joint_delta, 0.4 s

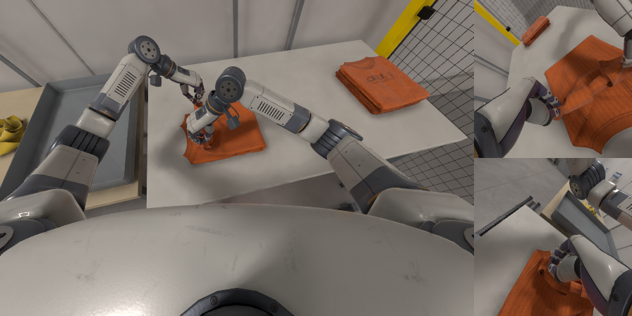R joints 56 11 -64 98 77 -77 -30, 418 116 928, -1 2 -100, -25 97 2, 0, tips 15 44 121, 18 60 125, 4 57 125, -12 52 122, -28 54 109. L joints 54 33 -42 78 83 -80 -47, 611 164 928, 0 -2 -100, -25 97 -2, 0, tips 15 -36 124, 22 -51 126, 1 -51 126, -13 -47 122, -28 -49 110. Torso joints 702. Base. Head 0 63. Camera 113 0 1393, 45 0 -89, 0 -100 0

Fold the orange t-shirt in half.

R472487476478467532485500t504524488i501481492m500490495r500499500l500500500 L466509503487499524456500t505464482i496521490m503511494r500500500l500500500 E500499
